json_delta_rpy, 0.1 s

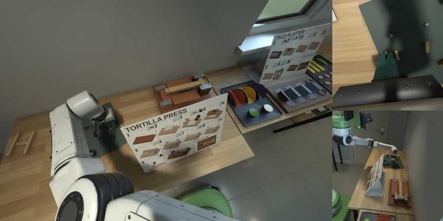R 784 396 50, 0 0 -100, -10 99 0, 3. Base. Head -17 63. Camera 503 177 620, 43 -13 -89, -29 -96 0

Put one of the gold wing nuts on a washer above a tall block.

{"arm": {"position": {"x": 7.2, "y": 0.4, "z": 18.3}, "grip": 0.00}}
